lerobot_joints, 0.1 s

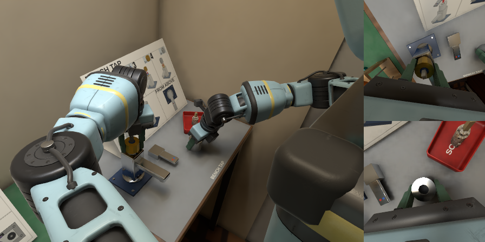R joints 63 47 -82 98 -133 64 60, 484 -258 22, 35 0 -94, -2 -100 -1, 48. L joints 85 1 -87 58 79 -86 -145, 519 -13 136, 0 0 -100, -38 -93 0, 42. Torso joints 519. Base. Camera 79 288 654, 52 -59 -62, -70 -71 9
{"right_j1.pos": 62.6, "right_j2.pos": 47.4, "right_j3.pos": -82.0, "right_j4.pos": 98.3, "right_j5.pos": -133.5, "right_j6.pos": 64.4, "right_j7.pos": 59.7, "right_grip.pos": 44, "left_j1.pos": 85.0, "left_j2.pos": 1.2, "left_j3.pos": -87.2, "left_j4.pos": 58.3, "left_j5.pos": 78.5, "left_j6.pos": -86.0, "left_j7.pos": -145.0, "left_grip.pos": 38, "t1.pos": 519.3, "forward.pos": 0.0, "left.pos": 0.0, "turn_left.pos": 0.0}

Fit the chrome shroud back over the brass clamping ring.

{"right_j1.pos": 62.6, "right_j2.pos": 47.4, "right_j3.pos": -82.0, "right_j4.pos": 98.3, "right_j5.pos": -133.5, "right_j6.pos": 64.4, "right_j7.pos": 59.7, "right_grip.pos": 35, "left_j1.pos": 85.1, "left_j2.pos": 0.9, "left_j3.pos": -87.5, "left_j4.pos": 57.8, "left_j5.pos": 78.9, "left_j6.pos": -86.1, "left_j7.pos": -166.0, "left_grip.pos": 49, "t1.pos": 519.2, "forward.pos": 0.0, "left.pos": 0.0, "turn_left.pos": 0.0}
